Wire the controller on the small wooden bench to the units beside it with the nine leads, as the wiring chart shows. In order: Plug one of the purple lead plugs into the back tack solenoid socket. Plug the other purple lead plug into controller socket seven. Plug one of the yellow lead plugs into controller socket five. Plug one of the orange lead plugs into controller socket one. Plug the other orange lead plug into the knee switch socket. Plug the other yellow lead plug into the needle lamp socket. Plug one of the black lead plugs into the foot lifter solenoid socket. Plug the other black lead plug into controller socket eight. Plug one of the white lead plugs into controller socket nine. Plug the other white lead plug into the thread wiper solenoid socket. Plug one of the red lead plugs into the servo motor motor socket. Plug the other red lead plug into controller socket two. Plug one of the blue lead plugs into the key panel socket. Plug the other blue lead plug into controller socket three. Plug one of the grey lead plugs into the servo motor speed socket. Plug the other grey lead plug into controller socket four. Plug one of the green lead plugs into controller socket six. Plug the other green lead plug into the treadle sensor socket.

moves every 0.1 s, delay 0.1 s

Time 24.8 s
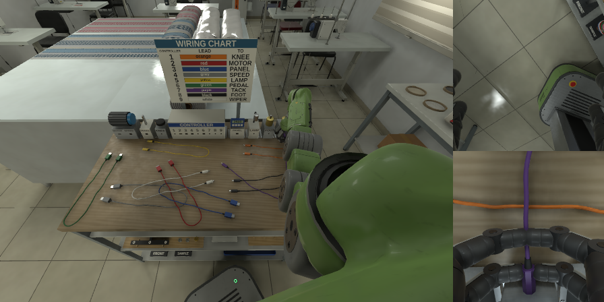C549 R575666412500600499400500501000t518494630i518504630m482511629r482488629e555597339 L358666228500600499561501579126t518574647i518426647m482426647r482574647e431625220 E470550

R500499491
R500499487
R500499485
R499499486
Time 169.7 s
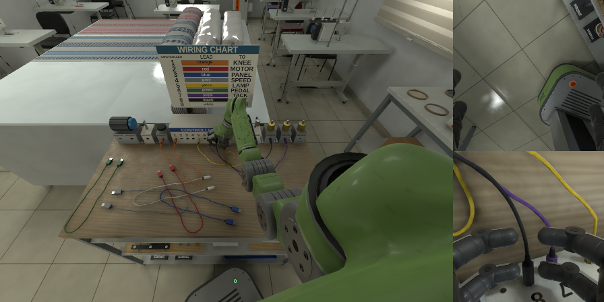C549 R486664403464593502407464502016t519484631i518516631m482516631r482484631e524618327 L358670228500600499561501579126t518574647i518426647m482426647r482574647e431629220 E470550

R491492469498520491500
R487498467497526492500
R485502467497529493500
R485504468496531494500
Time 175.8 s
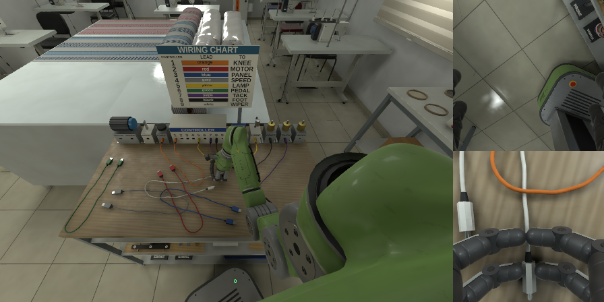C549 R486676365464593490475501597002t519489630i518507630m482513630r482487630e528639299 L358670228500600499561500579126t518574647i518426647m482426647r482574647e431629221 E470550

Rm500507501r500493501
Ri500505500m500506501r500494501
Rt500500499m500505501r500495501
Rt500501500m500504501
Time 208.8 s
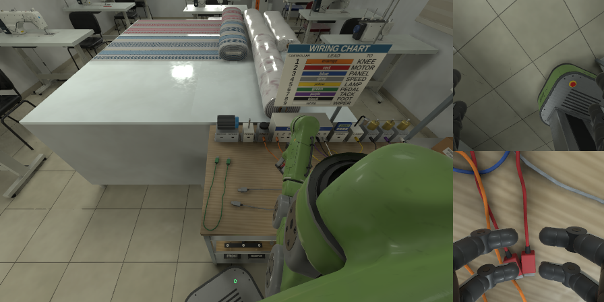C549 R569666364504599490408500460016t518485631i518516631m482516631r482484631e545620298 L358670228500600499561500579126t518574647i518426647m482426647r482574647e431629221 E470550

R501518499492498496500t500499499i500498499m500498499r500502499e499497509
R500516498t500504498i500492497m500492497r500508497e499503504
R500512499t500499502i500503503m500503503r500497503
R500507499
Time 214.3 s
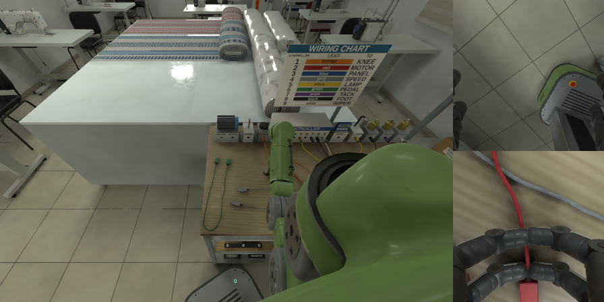C549 R557675360510597478409500458000t518495631i518505632m482507630r482491630e540621298 L358670228500600499561500579126t518574647i518426647m482426647r482574647e431629221 E470550

Rt500489500i500510498m500509500r500493500
Rt500486500i500515499m500512501r500489501
Rm500513502r500488502
Rm500507501r500493501
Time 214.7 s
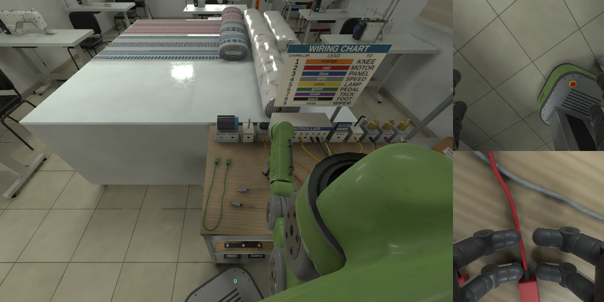C549 R557675360510597478409500458015t518484631i518514630m482516630r482484630e540621298 L358670228500600499561500579126t518574647i518426647m482426647r482574647e431629221 E470550

hold
hold
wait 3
R501498499
R501497499
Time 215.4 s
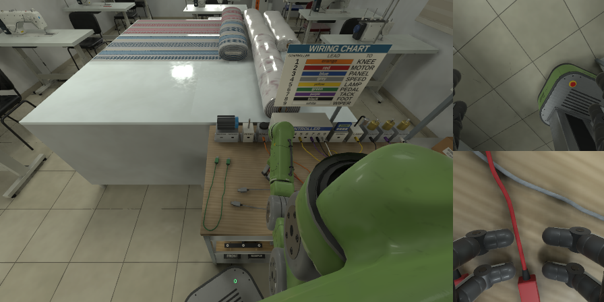C549 R557675360510597478409500458023t518480630i518520630m482520631r482480631e540621298 L358670228500600499561500579126t518574647i518426647m482426647r482574647e431629221 E470550

R500496499
R500493499502500501500
R500490499506500502500
R501488498510500504500
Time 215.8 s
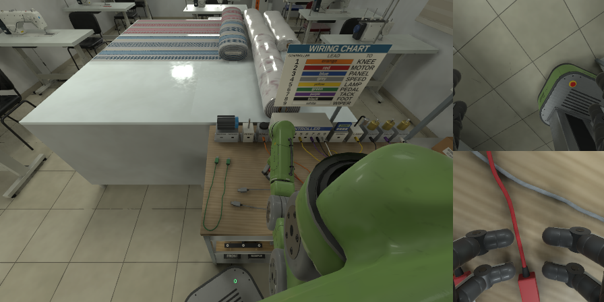C549 R557674360509597479409500458023t518480630i518520630m482520631r482480631e540621297 L358670228500600499561501579126t518574647i518426647m482426647r482574647e431629221 E470550

R501489498512500506500
R501490499512500506500
R501493499509500504500
R500496499505500502500
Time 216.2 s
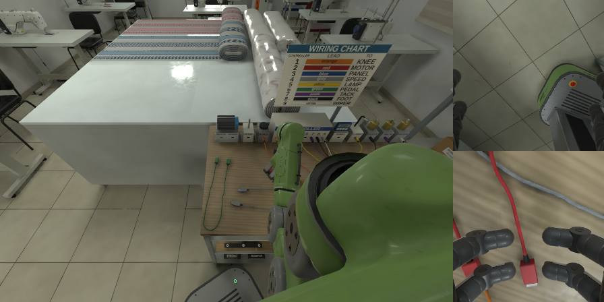C549 R557669360502600495409500458023t518480630i518520630m482520631r482480631e540624290 L358670228500600499561500579126t518574647i518426647m482426647r482574647e431629221 E470550

R500498500502500501500
hold
hold
hold
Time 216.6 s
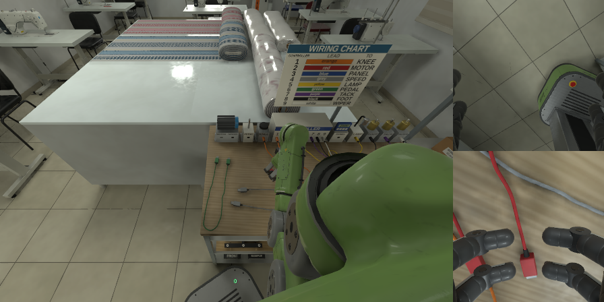C549 R557668360500600500409500458023t518480630i518520630m482520631r482480631e540625288 L358670228500600499561500579126t518574647i518426647m482426647r482574647e431629221 E470550

R501496498t500499500i500501500m500501500
R501492498
R500485499
R500479500
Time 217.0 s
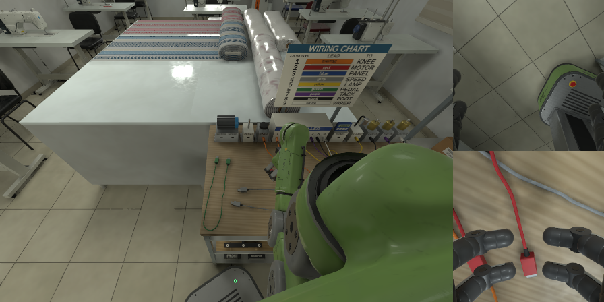C549 R557666360500600500409500458025t518480630i518521630m482521631r482480631e540624288 L358670228500600499561500579126t518574647i518426647m482426647r482574647e431629221 E470550

R500477500
R501478499
R501483499
R501489499e500486500 Le500501500
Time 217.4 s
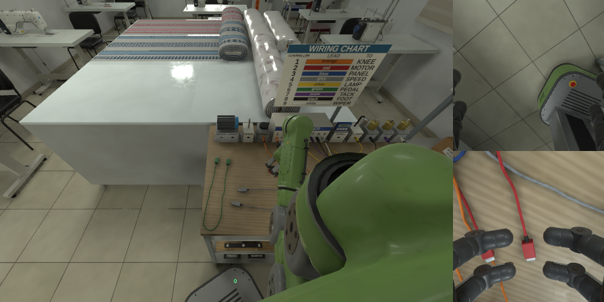C549 R557657360500600500409500458025t518480630i518521630m482521631r482480631e541619289 L358670228500600499561500579126t518574647i518426647m482426647r482574647e431629221 E470550

R500495499
R500498499500500501500
hold
hold
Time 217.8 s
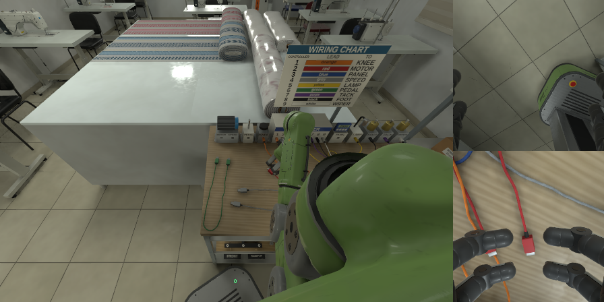C549 R557655360500600500409500458025t518480630i518521630m482521631r482480631e541616289 L358671228500600499561500579126t518574647i518426647m482426647r482574647e431630221 E470550

Rt500499500r500499500
Rt500493506i500506506m500506506r500493506
Rt500479515i500522515m500522515r500477515
Rt501460517i500541517m500541517r500459517
Rt501458510i500545509m500545509r500455509
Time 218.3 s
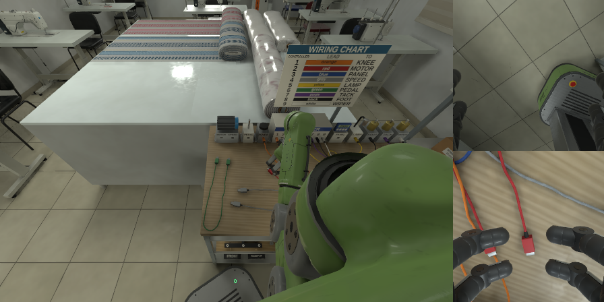C549 R557655360500600500409500458040t518472637i518528637m482528638r482472637e541616289 L358671228500600499561500579126t518574647i518426647m482426647r482574647e431630221 E470550

Ri500532502
Rt500484498i500516498m500516498r500484498
hold
hold
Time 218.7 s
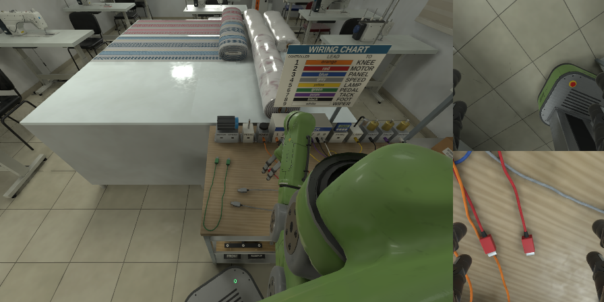C549 R557655360500600500409500458126t519430648i518572647m482572647r482428647e541616289 L358671228500600499561500579126t518574647i518426647m482426647r482574647e431630221 E470550

R500498501t500504500i500497500m500497500r500503500
R500496503501500500500t500512500i500492500m500491500r500509500
R499495504502500500500t500512500i500488500m500488500r500512500
R498494504502500501500t500510500i500489500m500489500r500511500
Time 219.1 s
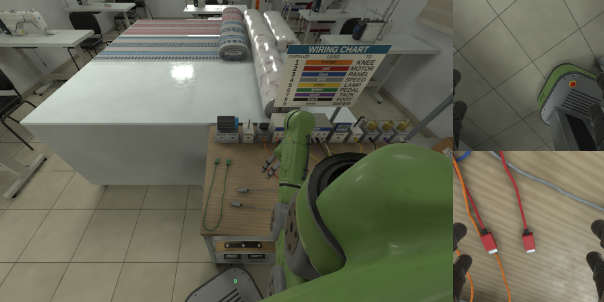C549 R557654361500600501409500458117t519435647i518568647m482568647r482432647e541616290 L357671228500600499561500579126t518574647i518426647m482426647r482574647e431630221 E470550

R498495504502499501500t500506500i500489500m500489500r500511500
R499496503t500505500i500489500m500489500r500511500
Rt500504500i500489500m500489500r500511500
Rt500505500i500489500m500489500r500511500
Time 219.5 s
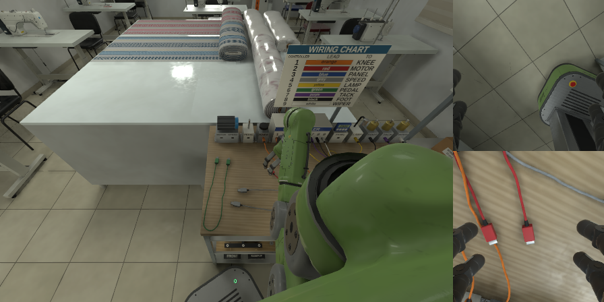C549 R556652363499600503409500458094t519444647i518554647m482554647r482446647e541615291 L358671228500600499561500579126t518574647i518426647m482426647r482574647e431630221 E470550

Rt500507500i500489500m500489500r500511500
Rt500508500i500489500m500489500r500511500
Rt500508500i500488500m500489500r500512500
Rt500508500i500488500m500488500r500512500
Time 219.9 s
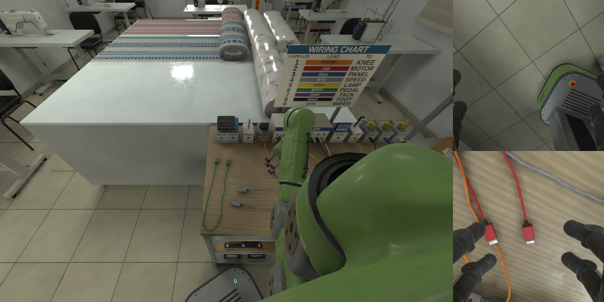C549 R556652363499600503409500458073t519452647i518541647m482541647r482459647e541615291 L358671228500600499561500579126t518574647i518426647m482426647r482574647e431630221 E470550

Rt500508500i500488500m500488500r500512500
Rt500508500i500488500m500488500r500512500
Rt500511500i500489500m500488500r500512500
Rt500512500i500494500m500494500r500506500
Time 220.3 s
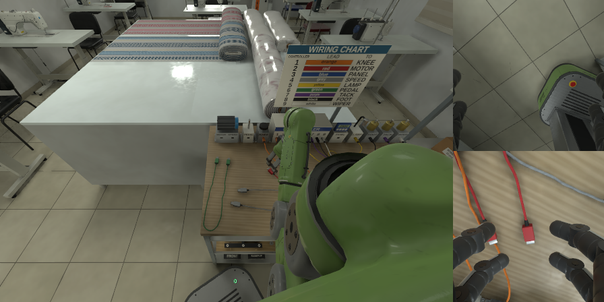C549 R556652363499600503409500458049t519462647i518527647m482528647r482473647e541615291 L358671228500600499561500579126t518574647i518426647m482426647r482574647e431630221 E470550

Rt500512500i500496500m500495500r500505500
Rt500504499i500496499m500496499r500504499
Rt500510497i500484495m500483495r500516495
Rt500505500i500499500m500499500r500501500
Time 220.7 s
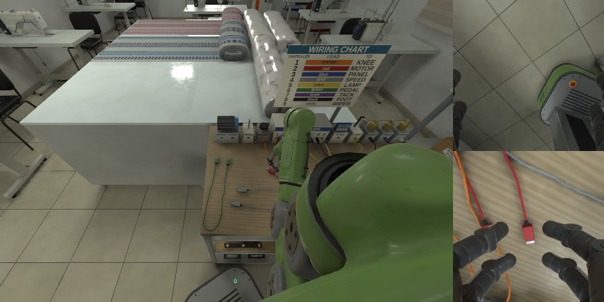C549 R556652363499600503409500458031t519473647i518521647m482521647r482480647e541615291 L358671228500600499561500579126t518574647i518426647m482426647r482574647e431630221 E470550

R501501499t500507499i500493498m500493498r500507498
R501505500500498500500t500501501i500507502m500508502r500492502
R502510501500496500500
R502517501501494500500
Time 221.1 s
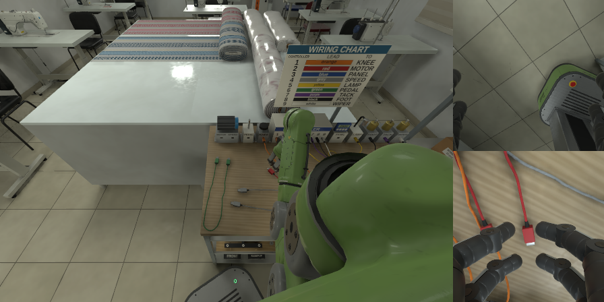C549 R556654364499600503410500456020t519480646i518516645m482516646r482484645e541616291 L358671228500600499561500579126t518574647i518426647m482426647r482574647e431630221 E470550

R502523501501493500500i500503501r500497501
R502526500500493500500
R502526500500494500500
R501523500
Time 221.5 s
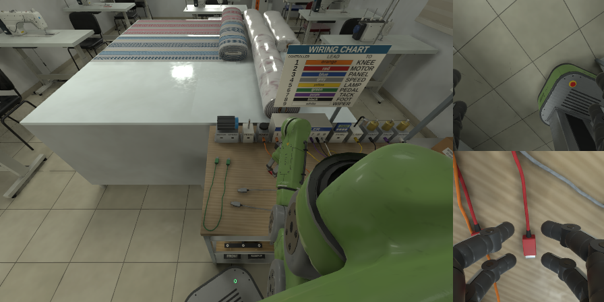C549 R557664364498600502415500447025t519479646i518520647m482521647r482479647e541621290 L358671228500600499561500579126t518574647i518426647m482426647r482574647e431630221 E470550

R501518500501499500500
R501514499
R500510498
R500505499
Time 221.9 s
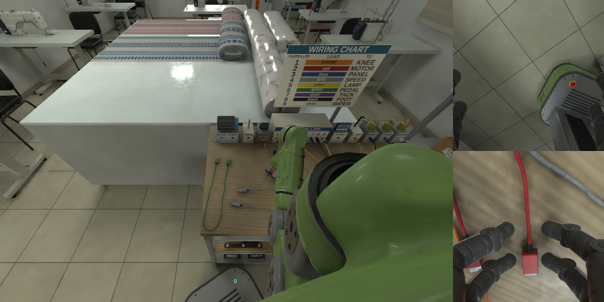C549 R557672364498600503416500445025t519479646i518521647m482521647r482479647e541626289 L358671228500600499561500579126t518574647i518426647m482426647r482574647e431630221 E470550

R500502500
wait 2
Rt500501500i500498500m500498500r500502500
Rt500505500i500495500m500495500r500505500
Rr500505500
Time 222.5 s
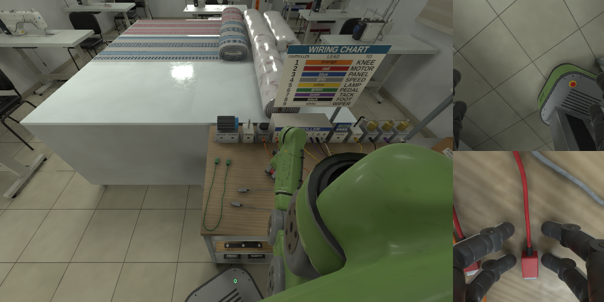C549 R557673364498600503416500445024t519480646i518520647m482520647r482479647e541626289 L358671228500600499561500579126t518574647i518426647m482426647r482574647e431630221 E470550

R501500499t500505500i500495500m500495500r500506500
Rt500505500i500495500m500495500r500506500
Rt500504500i500495500m500495500r500506500
Rt500504500i500495500m500500499r500500499
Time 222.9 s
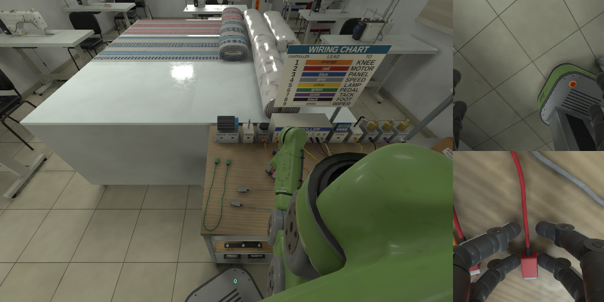C549 R557673364498600503416500445012t519486646i518514647m482516647r482484647e541627289 L358671228500600499561500579126t518574647i518426647m482426647r482574647e431630221 E470550

Rt500504500i500495500m500500499r500500499
Rt500504500i500495500
Rt500504500i500495500
Rt500505500i500494500
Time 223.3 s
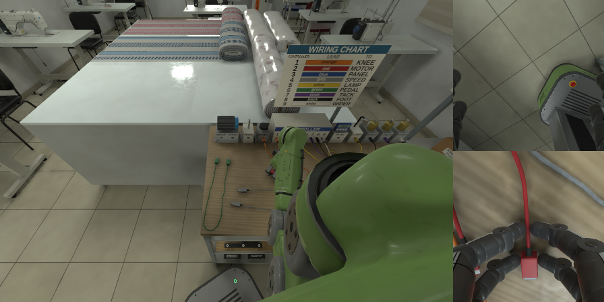C549 R557673364498600503416500445002t519491647i518509647m482517647r482484647e541627289 L358671228500600499561500579126t518574647i518426647m482426647r482574647e431630221 E470550

Rt500505500i500494500
Rt500506500i500493499
Rt500506497i500491496m500494498r500507498
Rt500518490i500475486m500477490r500523490
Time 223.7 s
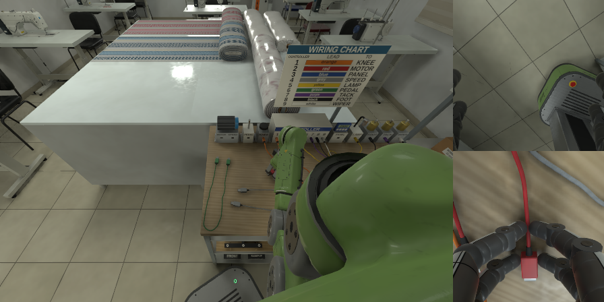C549 R557673365498600503416500445001t519492649i518508649m482517647r482484647e541626289 L358671228500600499561500579126t518574647i518426647m482426647r482574647e431630221 E470550

Rt500528483i500462474m500464480r500536479
Rt500531480i500457468m500460475r500540474
R501499499
R501496499i500462471
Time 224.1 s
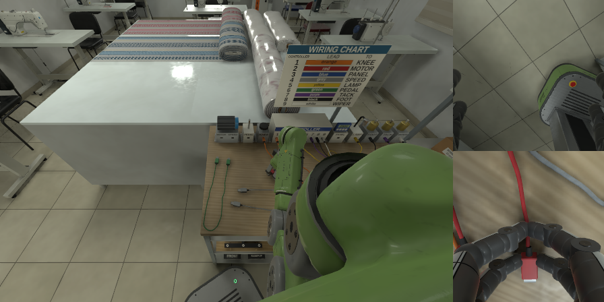C549 R557673364498600503416500445000t519496646i518504646m482514646r482487646e541626289 L358671228500600499561500579126t518574647i518426647m482426647r482574647e431630221 E470550

R499492500
R497487501500501500500
R492482503500503500500r500539475
R486479505500505500500t500527482
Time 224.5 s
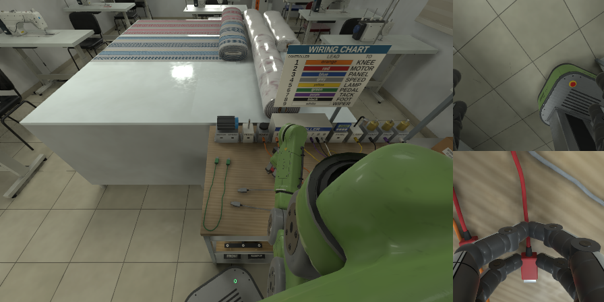C549 R556669365499600503416500446000t519496646i518505646m482514646r482487646e540625290 L357671228500600499561500579126t518574647i518426647m482426647r482574647e431630221 E470550

R479480509499507500500i500461471
R471483512498508500500
R465487515498509500500
R461492516499510500500
